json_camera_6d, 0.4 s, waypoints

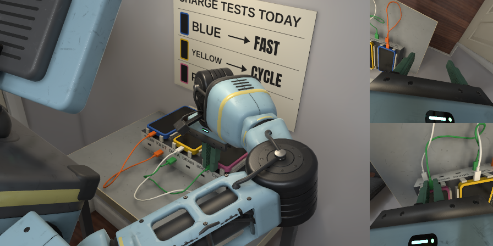R 61 100 871, -1 86 51, -73 -35 58, 11. L -292 -148 958, 0 85 53, -84 -29 46, 80. Base. Camera 1476, 0 -85 -52
{"right": {"position": [0.061, 0.100, 0.871], "rotation": [-0.683, 0.365, -0.632, -0.730, -0.353, 0.585], "gripper": 0.011}, "left": {"position": [-0.292, -0.148, 0.958], "rotation": [-0.543, 0.439, -0.715, -0.839, -0.288, 0.461], "gripper": 0.080}, "base": [0.000, 0.000, 0.000]}

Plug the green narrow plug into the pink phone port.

{"right": {"position": [0.060, 0.099, 0.870], "rotation": [-0.689, 0.380, -0.618, -0.725, -0.356, 0.590], "gripper": 0.000}, "left": {"position": [-0.292, -0.148, 0.959], "rotation": [-0.545, 0.438, -0.715, -0.839, -0.290, 0.461], "gripper": 0.080}, "base": [-0.001, 0.000, 0.000]}
